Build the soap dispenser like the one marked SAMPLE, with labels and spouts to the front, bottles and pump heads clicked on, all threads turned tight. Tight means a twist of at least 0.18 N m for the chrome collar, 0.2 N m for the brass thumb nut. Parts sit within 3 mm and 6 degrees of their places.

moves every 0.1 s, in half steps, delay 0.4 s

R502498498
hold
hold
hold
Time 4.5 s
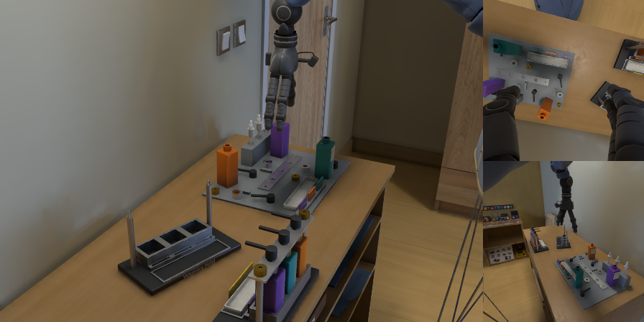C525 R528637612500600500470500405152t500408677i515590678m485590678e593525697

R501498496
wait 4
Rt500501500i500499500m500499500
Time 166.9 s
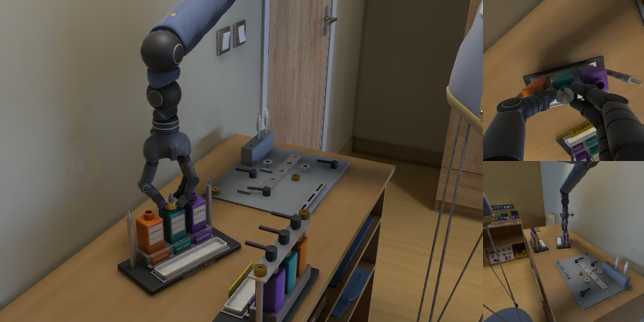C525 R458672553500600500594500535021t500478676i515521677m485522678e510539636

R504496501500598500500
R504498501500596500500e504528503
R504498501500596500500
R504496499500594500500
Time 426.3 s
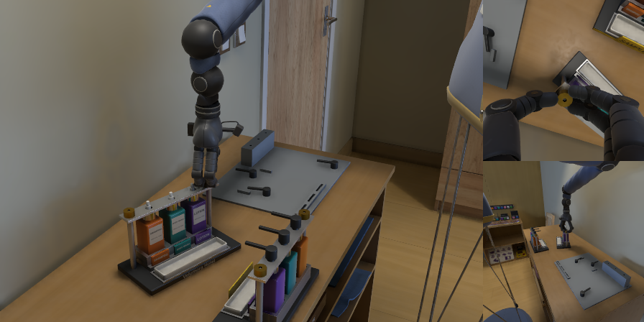C525 R481670574499600500486499401015t500480658i515516660m485518660e525547665

R502498498500480498500t500497500i500503500m500503500
R502498498500450500500t500497500i500503500m500504500
R501496496500422502500m500503500e493482491
R500496498502410500500i500502500
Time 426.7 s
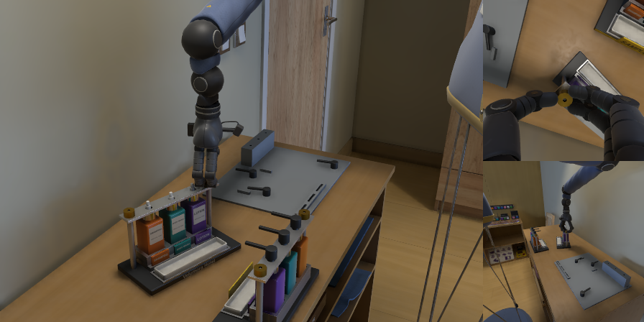C525 R481670574499600500489500401015t500480659i515517660m485518660e525547665

R500496498502406500500i500502500
R502498498500406500500
R500496498500406500500t500501500e495480493
R500496498500406500500
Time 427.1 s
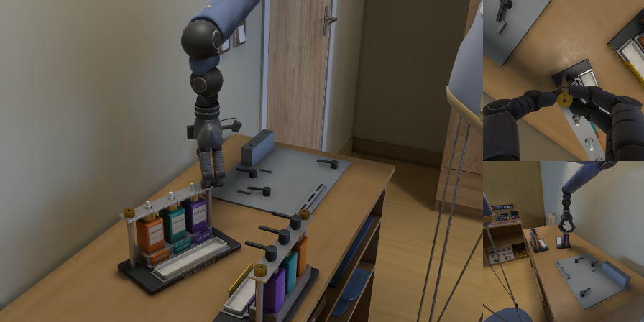C525 R480670574500600500533500405021t500477659i515520660m485521660e524545664

R501496496500404502500e493476491
R503496496500404502500
R503496496500404500500
R502496498500414500500e495478491
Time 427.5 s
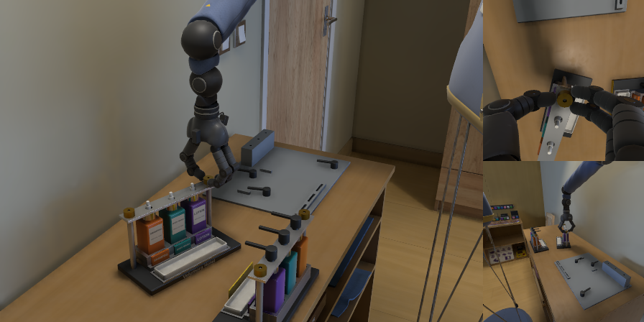C525 R480671574500600501587500450022t500477659i515521660m485522660e523540662

R503498496500452500500
R502496498500486500500
hold
hold
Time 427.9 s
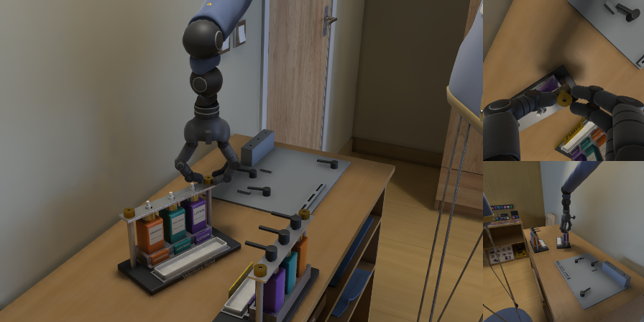C525 R480670574499600500598501521022t500477659i515521660m485522660e522535661

R502498498500504500500t500505500i500495500m500495500
R502498498502506500500
R502498498502508500500t500499500i500495500m500495500
R502498498500512500500t500498499i500495500m500500499
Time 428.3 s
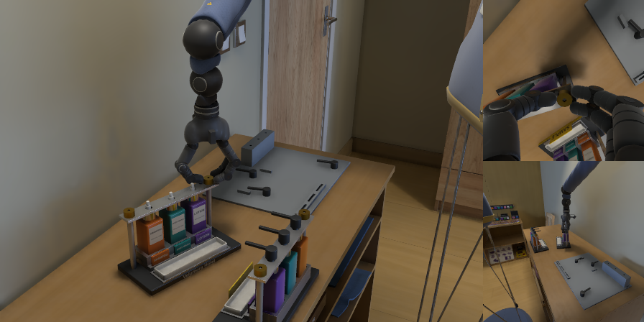C525 R480670574499600500594501534022t500477659i515521660m485522660e521533660

R502498498500520500500t500501498i500499499m500498498
R502496498500530500500t500505498i500499499m500497498
R502496498500556500500t500507497i500498498m500495498
R502498498500584500500t500505498m500497499
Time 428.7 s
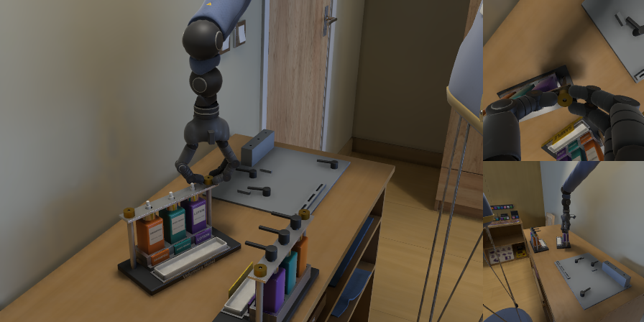C525 R480670574499600500596500530017t500478659i515517660m485519661e521533659

R502498500500596500500m500497499
R502498498500598502500m500496499e505524507
R504498499500596500500t500505498i500496498m500495498
R504498499500596500500
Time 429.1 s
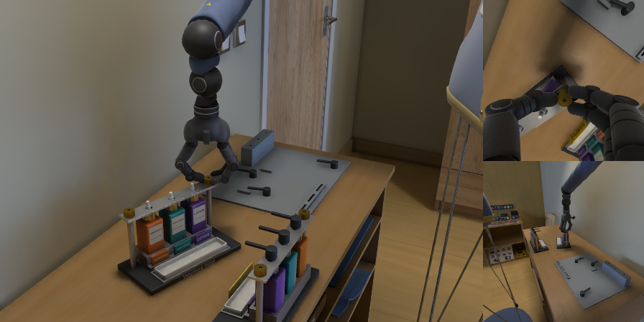C525 R480670574500600500600500495014t500480658i515516660m485518660e522536661

R504498499500594500500i500495498m500495498e505522507
R504498499502592500500
R502498498502594500500
R503498496500592500500e505524505
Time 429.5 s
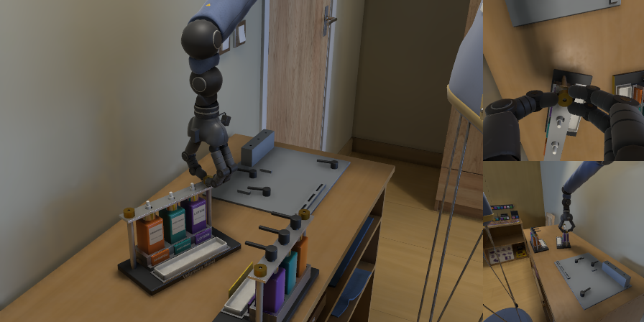C525 R480670574500600500570500429014t500480658i515516660m485518660e523541663

R502498498500564500500
R502498498500526500500
hold
hold
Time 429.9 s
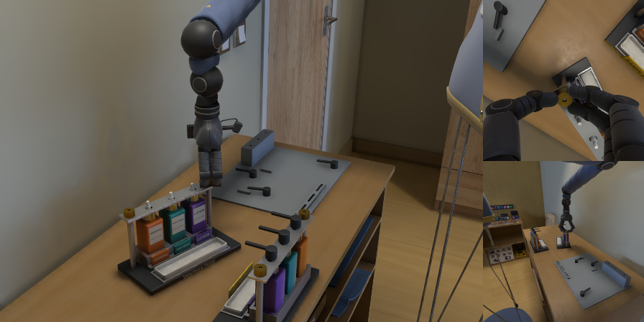C525 R481670574500600500506500400014t500480658i515516660m485518660e524546664

Rt500504499i500497499m500497499
R502498498502494500500t500501500i500499500m500499500
R502498498502490500500t500499500i500501500m500501500
R502498498500480500500t500497500i500502500m500503500
R502498498500450500500i500503500m500503500
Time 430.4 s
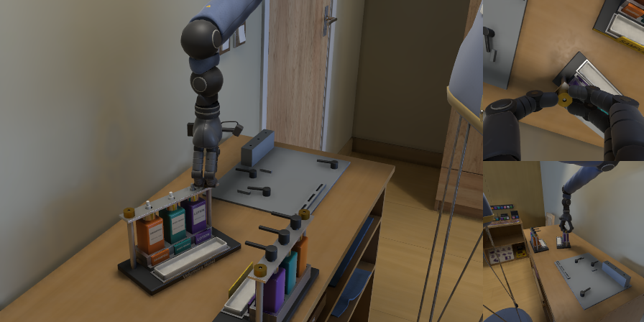C525 R481670574500600500486500401014t500480658i515516660m485517660e525548665

R500498498500422500500t500498500m500503500e495480495
R500496498500410500500
R500494498500408500500
R501496496500406502500i500502500
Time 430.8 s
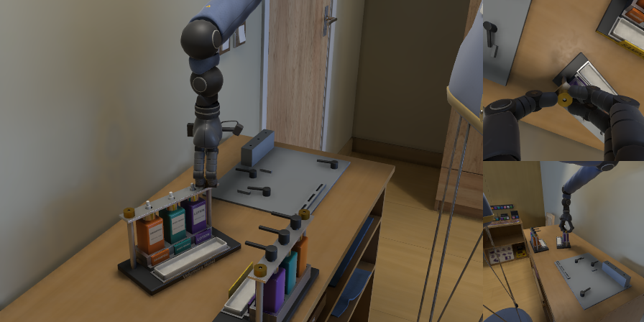C525 R481670574500600500495500400017t500479658i515517660m485518660e525547665

R502498498502406502500e495478493
R502498498502404500500
R501496496500404500500
R501496496500404500500e493478491
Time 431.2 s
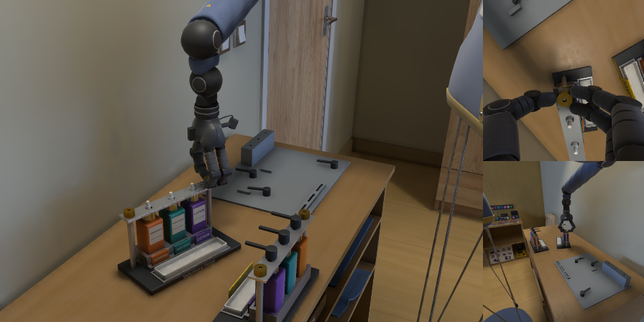C525 R480670574500600500556500417021t500477658i515520660m485521660e523543663

R500496498500404500500
R503496496500416500500
R502498498500450500500
R502496498e498492498
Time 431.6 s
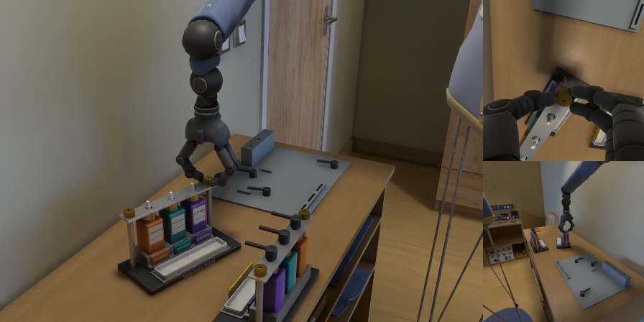C525 R480671574499600500597501476022t500477658i515521660m485521660e522538662

hold
hold
R502498498500502500500t500506500i500495500m500495500
R502498498500504500500
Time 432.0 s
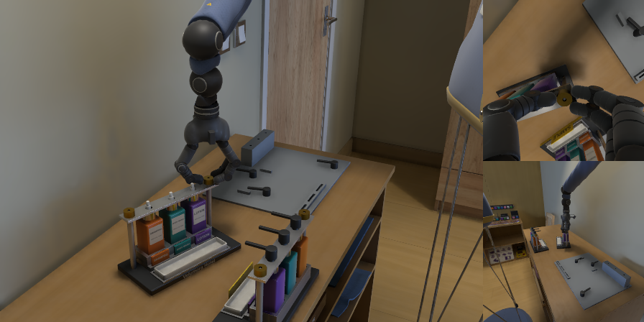C525 R480670574500600500594500534022t500477658i515521660m485521660e521534660

R502498498500510500500t500501500i500495500m500495500
R502498498500514500500i500499500m500499500
R502498498500520502500t500502499i500498499m500498499
R502498498500530502500t500505497i500497498m500497498
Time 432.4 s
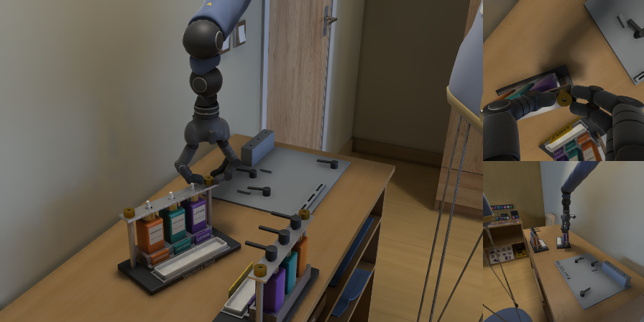C525 R480670574499600500594500534021t500478659i515521660m485521660e521533659

R502498500500556500500t500505498
R502498500500584498500t500505498m500496498
R502496500500596500500i500497499
R504496499502596500500t500505498i500496498m500495498e503522505
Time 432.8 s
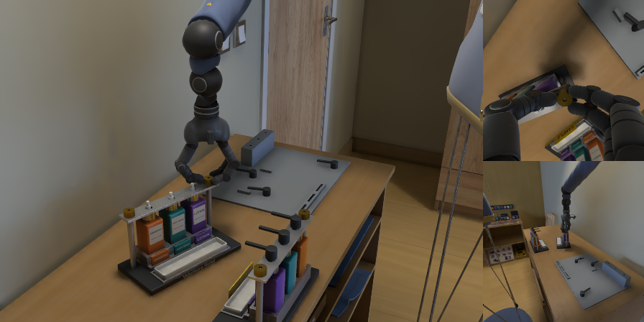C525 R480670574499600500597501524017t500478659i515518661m485518661e521534660

R504498499500596500500t500506498i500495498
R504498499500594500500t500506497m500494497e505522507
R504496499500594500500
R504498499500594500500
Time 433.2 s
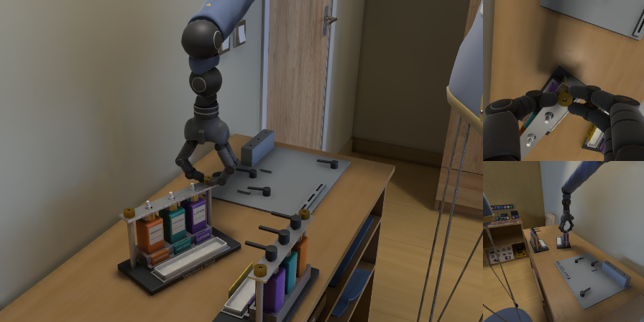C525 R480670574499600500595501468016t500480658i515518660m485518660e523539662

R505498497500594500500e504522503
R505498497500592500500
R503498496500564500500
R502496498500526500500
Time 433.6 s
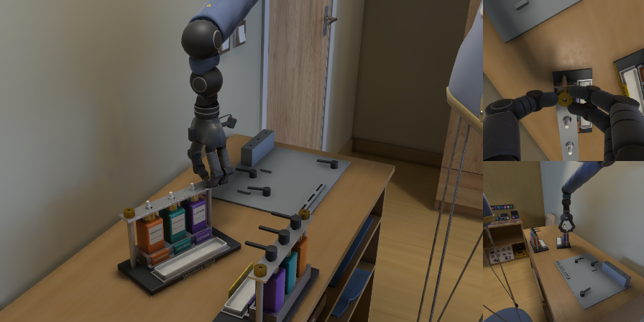C525 R480670574500600500549500413015t500480659i515517660m485518660e524544664

hold
hold
hold
hold
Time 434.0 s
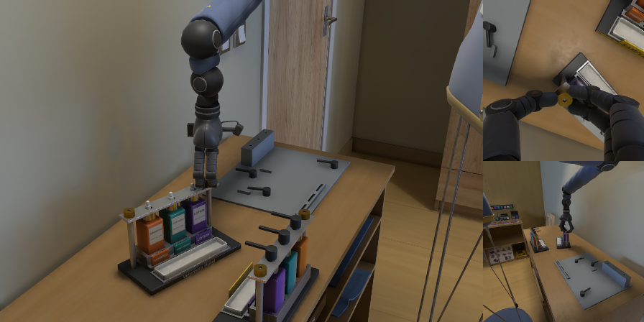C525 R481671574500600500488500401015t500480658i515517660m485518660e525548665

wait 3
R502498498t500503499i500498499m500497499
R505498497502498500500t500501500i500499500m500499500
R505498497502494500500t500498500i500502500m500502500
R503498496500484500500t500497500i500503500m500503500
R502498498500452500500m500503500
R502498500502422500500
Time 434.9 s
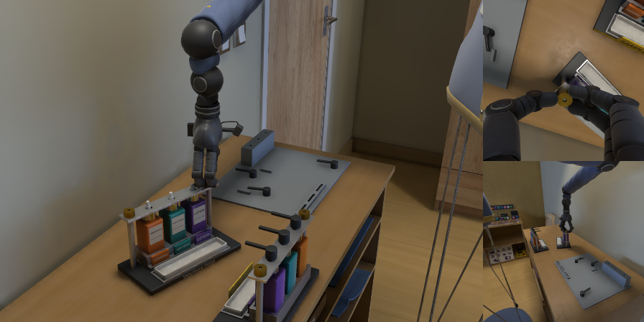C525 R481671574500600500487500401015t500480658i515517660m485518660e525548665

R500498498502408500500i500502500e495476495
R500496498500406500500i500502500
R502496498500408500500t500501500
R500496498500414502500t500501500e495482493
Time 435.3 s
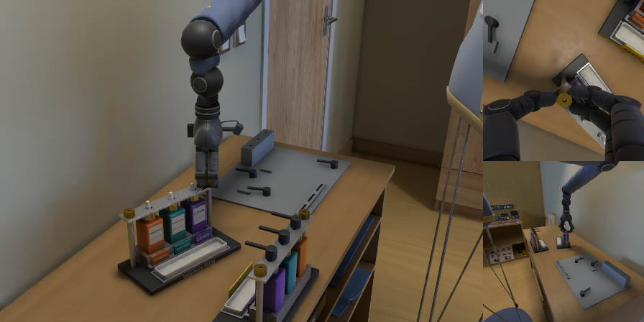C525 R481671574500600500505500400021t500477659i515519660m485521660e525547665

R500498498500446502500
R502496498500482500500
hold
hold
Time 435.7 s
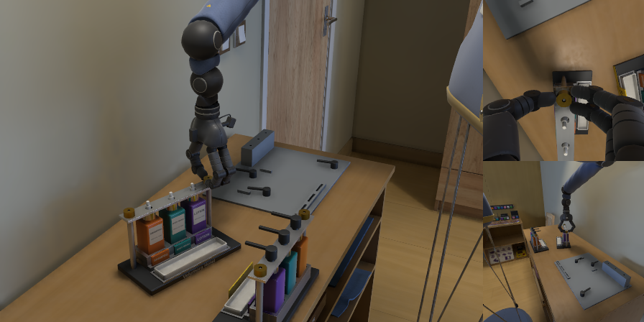C525 R480671574500600500569500428022t500476659i515521660m485522660e523542663

Rt500504500i500495500m500495500
R502498498500502500500t500505500
R502498498500508500500t500500499i500495500m500494500
R503498496500512500500t500499500i500495500m500499500
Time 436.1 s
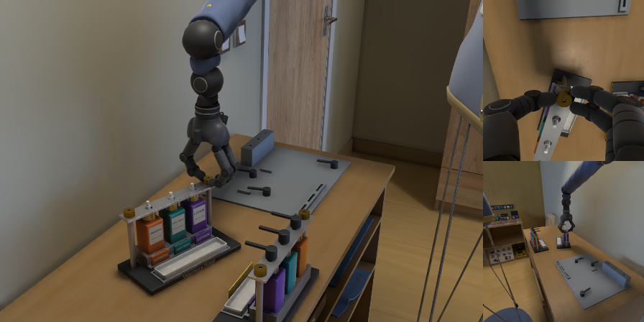C525 R480671574499600500585501447022t500477659i515521660m485522660e523540663

R503498496500518500500i500495500m500500499
R502496498500524500500i500498500
R502498498500528500500t500506497i500496497m500494497
R502498498500528500500t500511494i500493495m500490496
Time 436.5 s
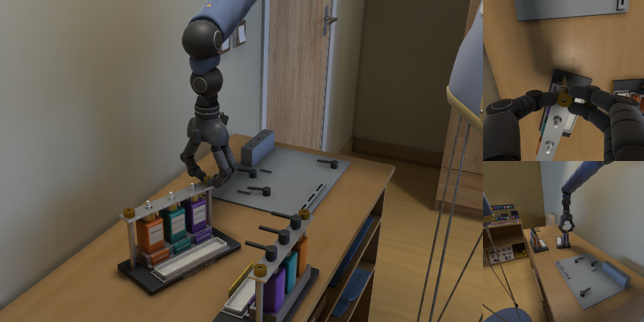C525 R480671574499600500582500443016t500479659i515516660m485518661e523540663

R502498498502526500500t500512493i500492495m500489495
R502496498502526500500t500513493i500491495m500488495
R502496498500528502500t500514492i500490494m500487494
R502496498500528502500t500515491i500489493m500485493
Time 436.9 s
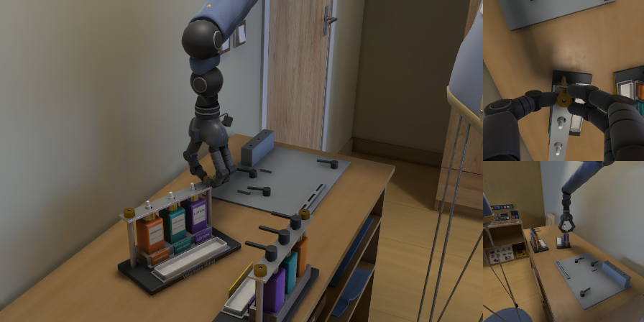C525 R480671574500600500570500429015t500479659i515514660m485517660e523542663

R502496498502528500500e498500498
R502496498502528500500
R502496498502522500500
R502496498502514500500
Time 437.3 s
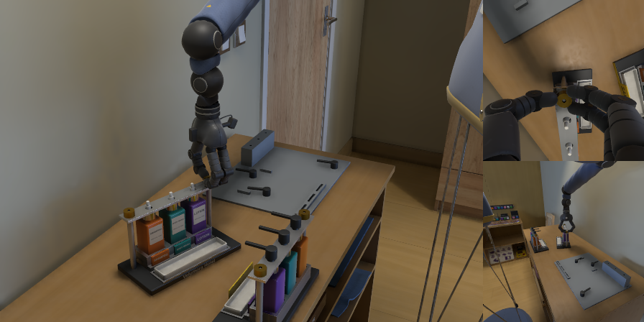C525 R481671574499600500555500416014t500480658i515514660m485518660e524544664

R500496498502510502500
R500496498502510502500
R500496498502510500500
R500496498502510500500
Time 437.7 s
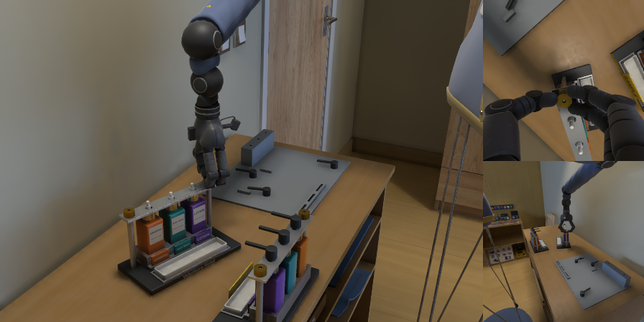C525 R481671574500600500540500408013t500480658i515513660m485518660e524544664

R500496498502510500500
R500496498502510500500
R500496498502512500500
R500496498502510500500
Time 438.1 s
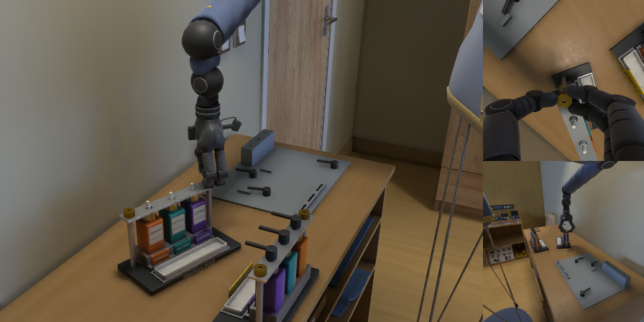C525 R481671574500600500534500406013t500480658i515513660m485518660e524545664

R500496498502510500500t500516492i500490494m500482492
R500496498502512502500
R500496498502518500500
R500496498502526500500
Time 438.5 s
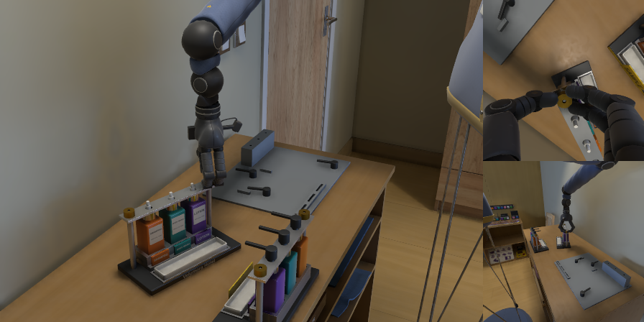C525 R481671574500600500527500404013t500480658i515512660m485519660e524546664

R500496498502528500500
R500496498502526500500
R498496498500522500500i500493496m500480490
R498496498500514500500
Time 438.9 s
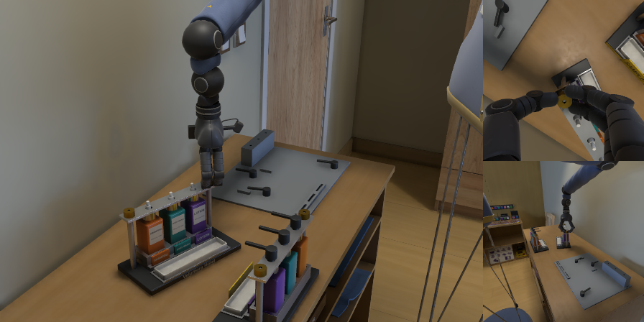C525 R481671574500600500516500401012t500481658i515511659m485519661e525546665

R502498498500498500500
hold
hold
hold
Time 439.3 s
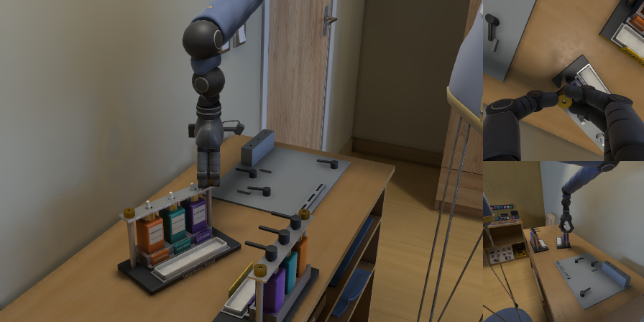C525 R481671574499600500500500400011t500481658i515509659m485519662e525548665

R502498498502500500500
Rt500511494i500496497m500484492
R502496498t500504498i500499499m500494498
Rt500499500i500501500m500501500
Rt500498500i500502500m500502500
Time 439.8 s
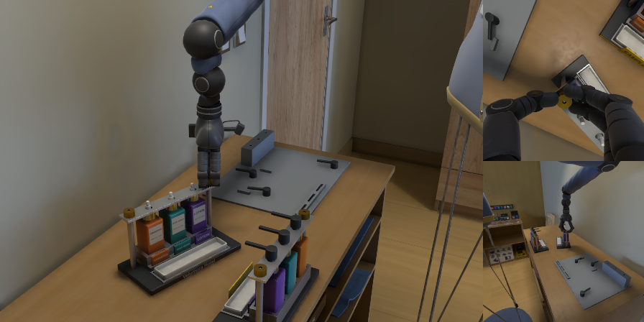C525 R481671574499600499502499400011t500481658i515509659m485519662e525548666

R502492498500500498500t500496500i500503500m500503500
R502482498t500496500i500504500m500504500
R502470498i500511500m500503499e493468493
R502458498502500500500t500499500i500511500m500501499e493446495
R505448497t500501500i500507500m500498499e493448495
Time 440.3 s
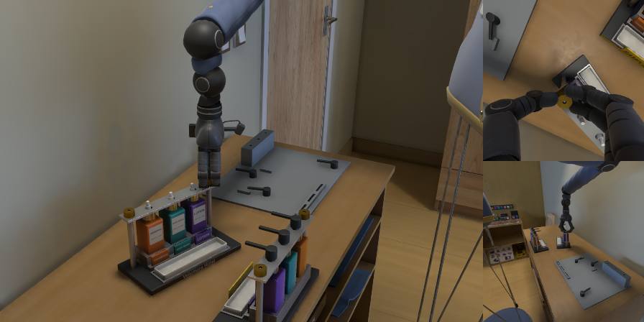C525 R481671574499600500502500400014t500479659i515511660m485521662e525548666

R504458499502500498500i500502500e495464495
R502470498m500498499e497472495
R502486498e499486496
hold
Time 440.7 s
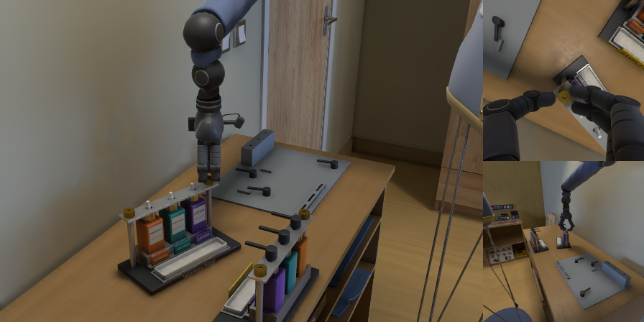C525 R481665574499600500502500400024t500476658i515520660m485524661e524541665

hold
hold
Rt500500501i500500501
Rt500492508i500508508m500507507
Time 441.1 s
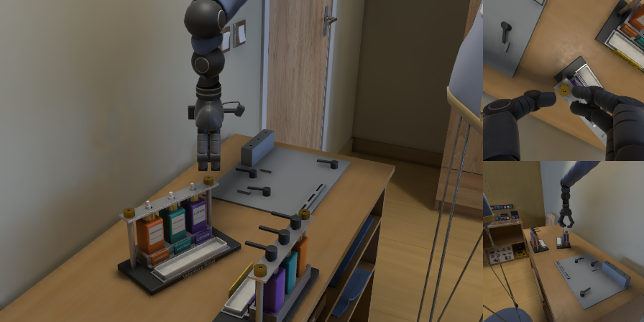C525 R482659574500600501502501400023t500477658i515522660m485522660e524534664

Rt500474518i500529518m500529518
Rt500447519i500546519m500547519
Rt500443510i500553511m500554511
Ri500537502
Rt500479496i500521497m500520498
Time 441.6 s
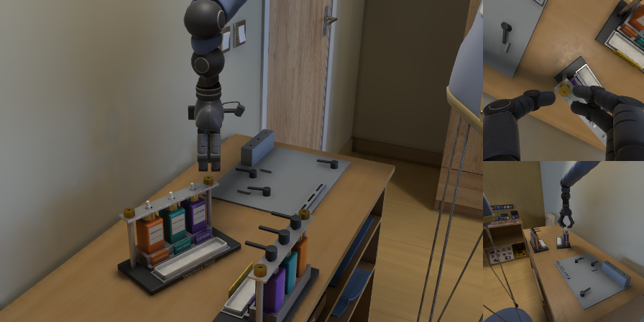C525 R482659574500600501502501400031t500473664i515526665m485526664e524534664

Ri500511497m500510497
hold
Rt500504500i500498499m500499499
R504492501t500512500i500488500m500489500
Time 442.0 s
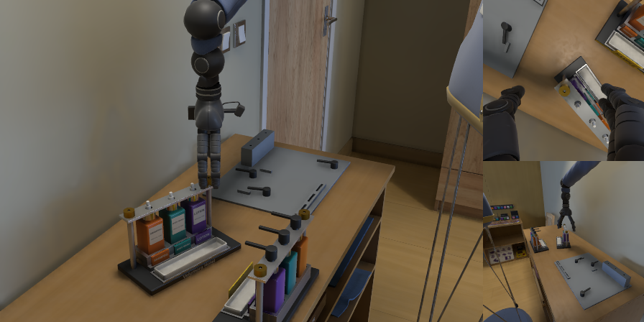C525 R482659574500600501502501400147t500413678i515582680m485583680e524534664

R506490503502500500500t500512500m500488500
R509490507t500510499i500489499m500489499
R512494514500498500500t500507499i500489499m500490499
R517498521t500506500i500489500m500489500
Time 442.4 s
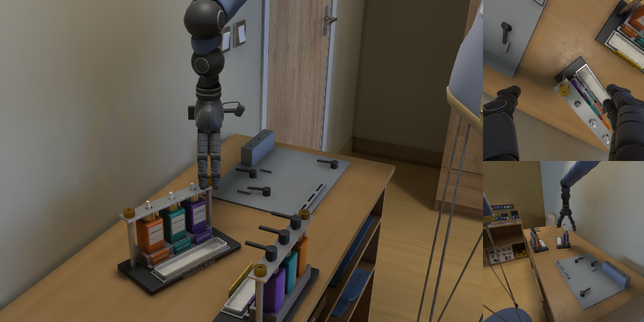C525 R482659574500600501502501400152t500411677i515587678m485587678e524534664

R520504525500498500500t500506500i500488500m500488500
R524508528t500507500i500487500m500487500
R524510530500498500500t500508500i500488500m500488500
R524510530500496500500t500508500i500488500m500488500
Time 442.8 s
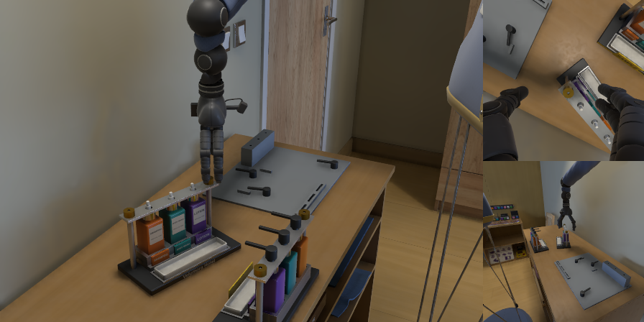C525 R484658577500600501503501400124t500425677i515571678m485571678e525533666

R526512530t500509500i500488500m500488500
R526512530500498500500t500509500i500488500m500488500
R524512532500498500500t500510500i500488500m500488500e522502530
R526510532500498500500t500510500i500488500m500488500
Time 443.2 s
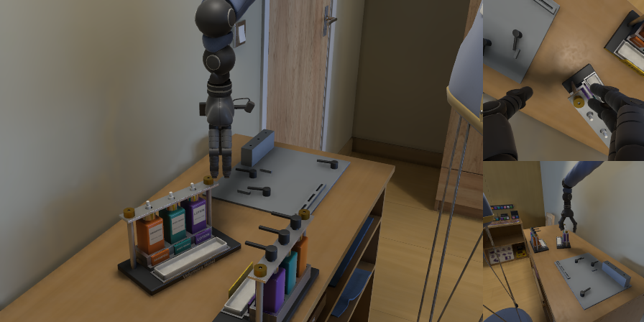C525 R488660584500600501504501400101t500433677i515556678m485556678e529535673

R526510530500496500500t500510500i500488500m500488500
R524512530t500511500i500488500m500488500
R524512530t500512500i500489500m500489500
R526510530502498500500t500512500i500495500m500495500
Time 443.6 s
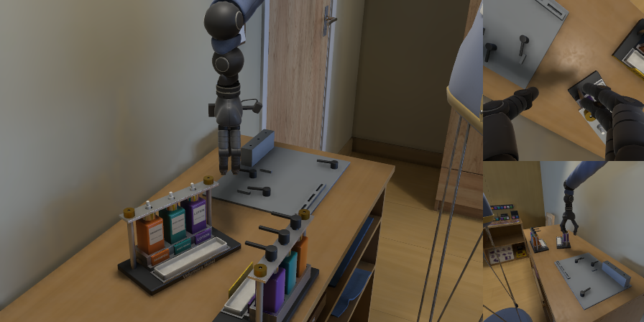C525 R493663592500600501506501400075t500444677i515542678m485542678e534536679

R526510532502496500500t500512500i500496500m500496500
R524512530t500512500
R524512530500498500500t500503499i500497499m500497499
R526510530500498500500t500509497i500491498m500490498
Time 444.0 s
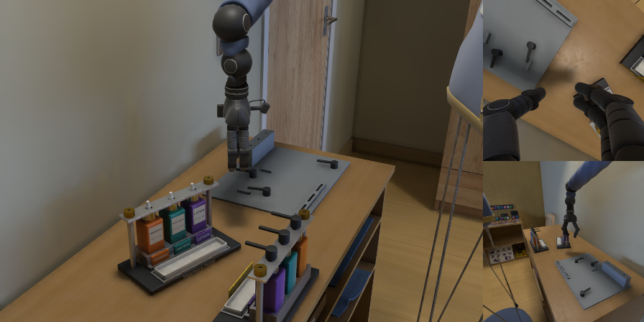C525 R498666599500600501508501400048t500458677i515528678m485528678e540537685

R526510530500498500500t500502500i500499500m500499500
R524512530500498500500t500511498i500494499m500494499
R524512530500496500500t500500501i500504501m500504501e527502522
R524510530m500504501
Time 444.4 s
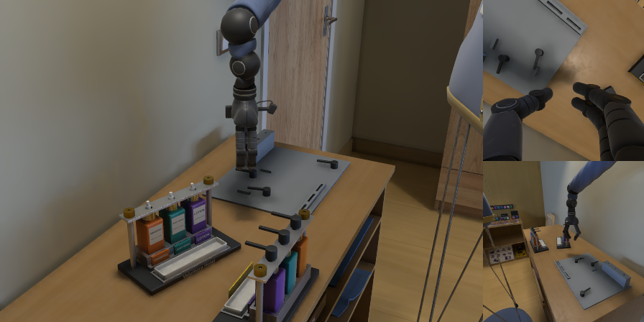C525 R503670606500600502511502401034t500469676i515525678m485525678e546539691

R524512530500498500500
R524514530500498500500
R524516530500498500500
R522518530500498500500
